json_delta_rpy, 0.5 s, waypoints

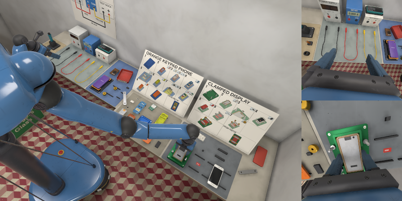R 420 -702 832, 0 0 -100, 0 -100 0, 58. L 452 329 988, 64 -7 -77, -11 -99 0, 94. Base. Camera -91 -715 1879, 54 27 -80, 54 -84 8

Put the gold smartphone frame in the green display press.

{"right": {"position": {"x": 0.1, "y": -0.2, "z": -3.8}, "rotation": {"roll": 0.0, "pitch": 0.0, "yaw": -0.2}, "grip": 0.49}, "left": {"position": {"x": -0.1, "y": -0.2, "z": 0.1}}, "base": {"forward": 0.0, "left": 0.1, "turn_left": 0.0}}
